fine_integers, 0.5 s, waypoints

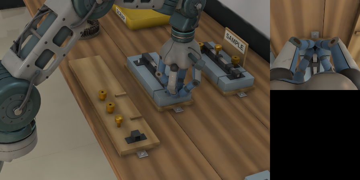R 633 143 41, 0 0 -100, -85 52 0, 12, tips 0 -16 157, 15 0 158, 0 16 158, -16 0 158. Base. Camera 335 -836 730, 15 81 -57, 99 -16 3
63301,14262,4088,15361,-27400,-7,1221,0,-1557,15742,1545,0,15772,0,1564,15770,-1579,0,15757,0,0,0

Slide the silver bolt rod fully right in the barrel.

62749,16380,4061,15375,-27398,-16,1207,0,-1587,15769,1533,0,15775,0,1581,15784,-1559,0,15743,-1,0,1
